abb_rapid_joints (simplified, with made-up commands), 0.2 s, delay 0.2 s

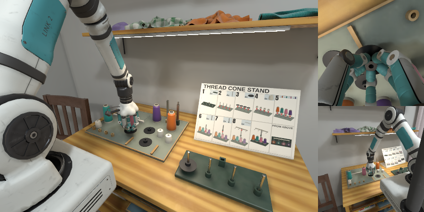R joints -17 33 115 0 32 7, 514 143 69, 1 0 -100, 98 19 0, 16, tips 0 -15 146, 15 -5 147, 10 13 146, -10 13 147, -16 -6 146. Torso joints 703. Base. Camera 11 -301 490, 80 43 -42, 46 -89 -3
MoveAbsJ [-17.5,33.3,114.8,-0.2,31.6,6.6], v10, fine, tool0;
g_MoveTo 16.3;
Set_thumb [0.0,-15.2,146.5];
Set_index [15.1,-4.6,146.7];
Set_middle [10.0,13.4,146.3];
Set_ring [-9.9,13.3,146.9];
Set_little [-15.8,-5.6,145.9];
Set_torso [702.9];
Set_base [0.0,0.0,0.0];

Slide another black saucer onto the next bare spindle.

MoveAbsJ [-5.8,25.9,122.5,-0.4,31.7,-2.5], v300, fine, tool0;
g_MoveTo 1.4;
Set_thumb [0.0,-8.0,142.9];
Set_index [5.3,-1.4,141.4];
Set_middle [3.8,5.5,141.2];
Set_ring [-3.3,4.9,141.6];
Set_little [-8.5,-2.8,141.4];
Set_base [-0.1,-0.1,0.0];
